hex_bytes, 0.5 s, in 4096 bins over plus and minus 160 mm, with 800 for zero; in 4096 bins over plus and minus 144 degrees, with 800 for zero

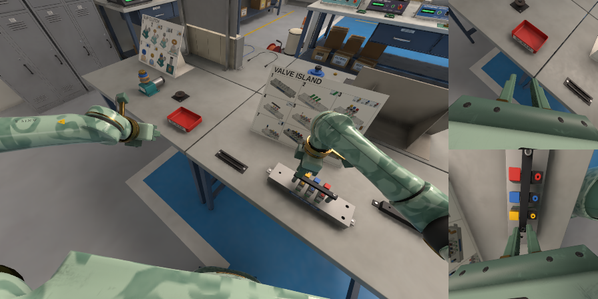R 261 502 299, -1 100 0, -38 0 -92, 14. L -252 423 407, 9 77 64, 99 1 -15, 30. Base. Camera 600, 0 78 62, 100 0 0

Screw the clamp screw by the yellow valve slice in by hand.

8008028047FB7FD4ABDE8800800800800800800B91800800800
